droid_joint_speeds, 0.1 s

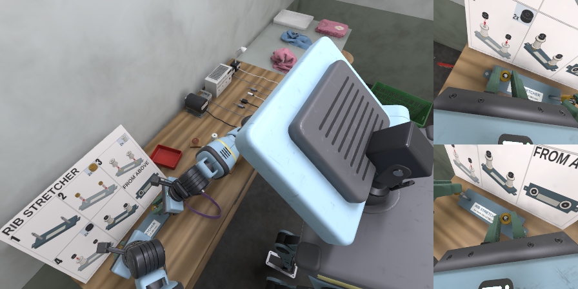R joints 94 7 -77 86 -142 66 45, 602 98 80, 57 37 -73, 55 -83 1, 23. L joints 73 40 -44 105 -148 81 45, 628 257 84, 65 2 -76, 3 -100 0, 23. Torso joints 409. Base. Camera 300 282 827, 23 -55 -80, -92 -39 0

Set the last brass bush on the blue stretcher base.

[-0.17, -0.02, -0.08, -0.13, -0.16, -0.18, 0.01, 0.85, -0.17, -0.02, -0.06, -0.12, -0.15, -0.24, 0.02, 0.85, 0.000, 0.000, 0.000, 0.00]
